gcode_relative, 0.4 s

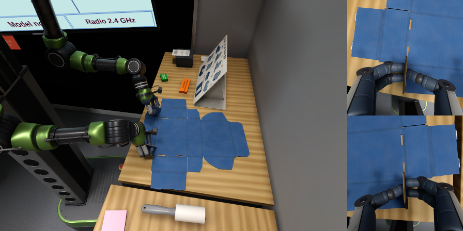R 434 -142 49, 36 -3 -93, -8 -100 0, 0, tips 0 -7 127, 12 8 129, -12 7 130. L 453 82 46, 37 -3 -93, -8 -100 0, 0, tips 0 7 127, 12 -8 129, -12 -7 129. Base. Camera 506 -599 750, 3 68 -73, 100 -5 0

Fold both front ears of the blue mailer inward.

T1 G91 G1 X-6.2 Y23.0 Z-8.2 A2.4 B23.7 C-2.3 S0.0
T2 G91 G1 X4.9 Y21.2 Z-7.7 A2.4 B24.1 C-2.6 S0.0
T2 M100 (index) 0.0 -0.2 1.0
